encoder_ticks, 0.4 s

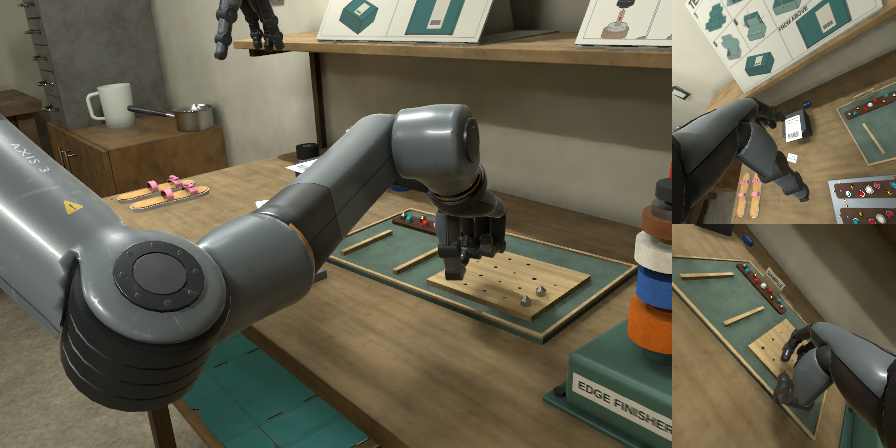R joints -1 55 2 102 51 -61 8, 549 -477 49, 1 0 -100, 100 3 1, 7, tips 17 30 107, 25 63 109, 6 44 74, -13 40 67. L joints 103 30 -70 68 -109 82 -120, 618 -94 323, 0 0 -100, -100 0 0, 96, tips 17 13 122, 29 -106 123, 6 -107 125, -18 -107 121. Torso joints 649. Camera -114 -773 392, 75 56 -35, 57 -82 -8
2038,2673,2074,3209,2628,1357,2134,7,17,30,107,25,63,109,6,44,74,-13,40,67,3220,2395,1248,2822,810,2980,683,96,17,13,122,29,-106,123,6,-107,125,-18,-107,121,649

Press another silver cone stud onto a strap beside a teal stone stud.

2102,2709,2088,3029,2778,1377,1922,7,18,30,107,25,64,109,6,44,74,-13,40,67,3220,2396,1248,2823,810,2981,683,96,17,13,122,29,-106,123,6,-107,125,-18,-107,121,649
